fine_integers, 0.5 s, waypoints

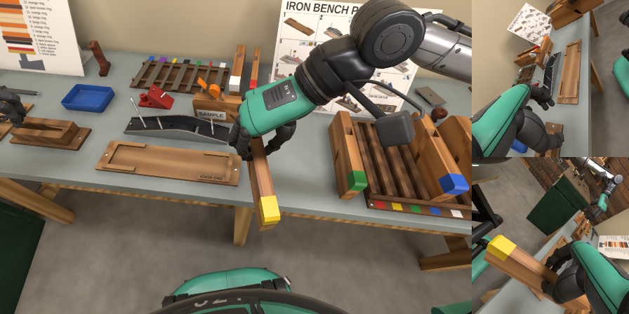R 336 -84 980, 10 0 -100, 0 100 0, 17, tips 14 30 124, 23 63 125, 5 63 125, -10 43 56, -22 41 51. L 467 402 969, 1 0 -100, -34 94 0, 51, tips 15 -14 124, 23 -79 125, 6 -80 125, -10 -40 66, -21 -39 59. Base. Camera 133 -11 1276, 55 -9 -83, -14 -99 2
33601,-8367,97999,40,30459,73,1731,1429,3032,12378,2279,6265,12515,516,6263,12516,-994,4324,5579,-2164,4134,5116,46737,40154,96881,-5434,30883,-40,5061,1544,-1394,12403,2346,-7929,12527,608,-7982,12496,-984,-3991,6603,-2142,-3897,5934,0,0,0

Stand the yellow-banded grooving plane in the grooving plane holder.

33580,-8368,98102,37,30453,67,253,1610,5558,11455,2120,4898,12027,504,5000,11965,-1008,4354,5554,-2123,4133,5119,46725,40143,96896,-5437,30870,-44,5074,1548,-1388,12404,2347,-7956,12526,609,-7988,12492,-986,-3995,6619,-2093,-3898,5905,-288,-1342,-2221
